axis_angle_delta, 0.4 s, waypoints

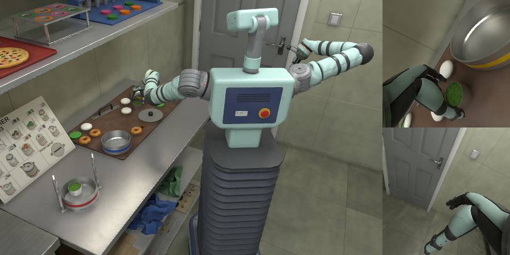R 458 -384 1169, 22 27 -94, 77 -63 0, 81, tips 13 -10 103, 18 89 104, 3 90 105. L 536 511 906, -18 10 -98, -49 -87 0, 46, tips 12 0 105, 12 -79 105, 6 -37 62. Base. Camera -1141 365 1884, 81 -9 -57, -9 -100 4

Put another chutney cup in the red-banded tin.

right position: 0.0 0.0 0.0
left position: -0.1 0.0 -1.1; rotation: 0.25 -0.82 -0.52 0.1; gripper: 4.5; thumb: 0.0 -0.2 0.0; index: 0.0 0.2 0.0; middle: 0.0 0.0 -0.1
base: 0.0 0.0 0.0
